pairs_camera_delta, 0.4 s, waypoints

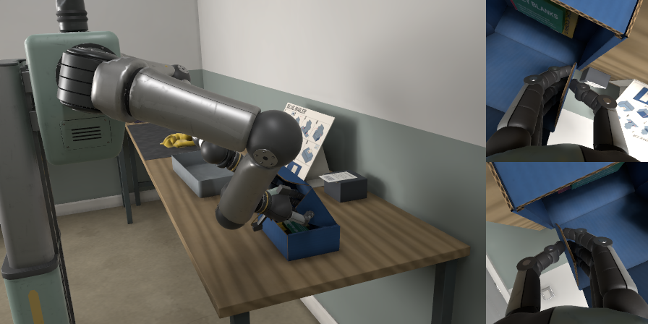R 172 132 1202, 80 22 56, -35 -59 73, 0, tips 0 -11 143, 23 2 144, 0 4 146, -23 6 147. L 114 73 1380, 85 45 26, -32 6 95, 0, tips 0 11 143, 23 -1 145, 0 -4 145, -23 -7 145. Base. Camera 1425, -5 -96 -29

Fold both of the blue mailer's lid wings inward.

R: position x=-6 y=+20 z=+2 rotation rx=+3.9 ry=+1.7 rz=-9.2 thumb thumb_x=+0 thumb_y=+21 thumb_z=-11 index index_x=+0 index_y=-11 index_z=-6 middle middle_x=+0 middle_y=-16 middle_z=-9 ring ring_x=+0 ring_y=-16 ring_z=-8 | L: position x=-7 y=+14 z=+0 rotation rx=+0.2 ry=+3.3 rz=-8.7 thumb thumb_x=+0 thumb_y=-21 thumb_z=-12 index index_x=+0 index_y=+12 index_z=-7 middle middle_x=+0 middle_y=+12 middle_z=-7 ring ring_x=+0 ring_y=+13 ring_z=-6 | base forward=+0 left=+0 turn_left=+0.0
